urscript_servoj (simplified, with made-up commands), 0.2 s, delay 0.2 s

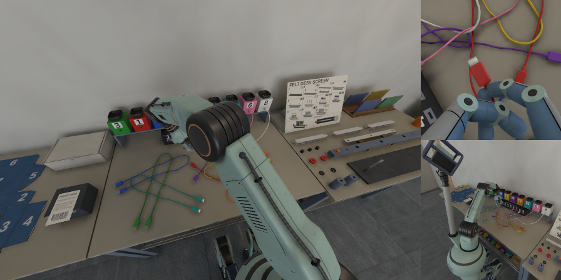R joints -27 42 65 -25 85 -81, 501 172 94, -15 -46 -88, -47 81 -34, 13, tips 0 28 102, 2 3 141, -12 -2 145. Torso joints 146. Base. Camera 60 192 644, 64 -16 -75, -24 -97 0
servoj([-0.4795, 0.7374, 1.1365, -0.4326, 1.4852, -1.4121])
rq_move(232)
set_thumb([0.000, 0.028, 0.102])
set_index([0.002, 0.003, 0.141])
set_middle([-0.012, -0.002, 0.145])
set_torso([0.146])
set_base([0.000, 0.000, 0.0000])

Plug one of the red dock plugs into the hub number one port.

servoj([-0.5780, 0.6507, 1.3555, -0.6519, 1.2545, -1.8180])
rq_move(217)
set_thumb([0.000, 0.028, 0.101])
set_index([-0.020, -0.002, 0.124])
set_middle([0.007, -0.003, 0.135])
